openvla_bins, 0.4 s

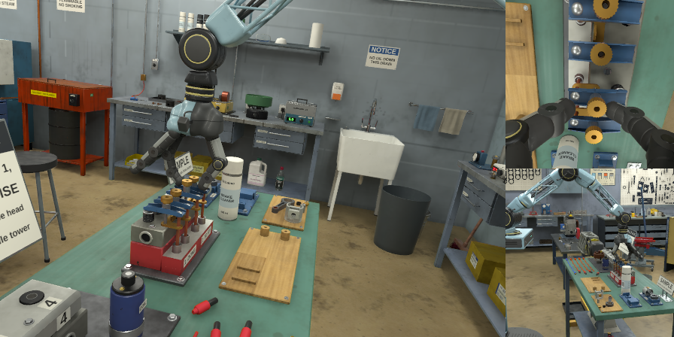R -138 23 820, -13 95 27, -97 -18 15, 34, tips 0 -29 176, 30 121 160, 0 28 178, -30 123 158. Camera 415, 12 -96 -27

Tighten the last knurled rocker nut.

147 129 134 128 128 128 55 128 128 128 128 129 127 128 128 128 128 129 127
